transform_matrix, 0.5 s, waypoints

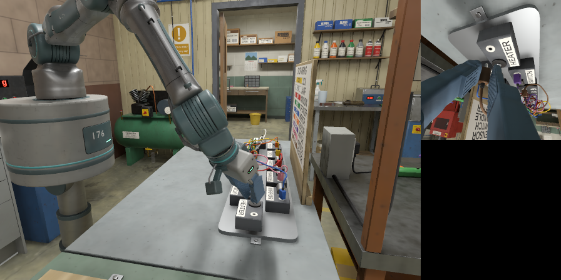R 699 -200 967, 32 52 -79, -80 59 7, 15. Base. Camera 735 -749 1237, -22 94 -25, 97 22 -2
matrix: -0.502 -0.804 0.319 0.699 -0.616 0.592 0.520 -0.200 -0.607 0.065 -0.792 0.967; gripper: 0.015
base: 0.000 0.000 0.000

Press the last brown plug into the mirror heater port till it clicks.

matrix: -0.505 -0.802 0.320 0.701 -0.615 0.594 0.518 -0.198 -0.605 0.064 -0.793 0.954; gripper: 0.000
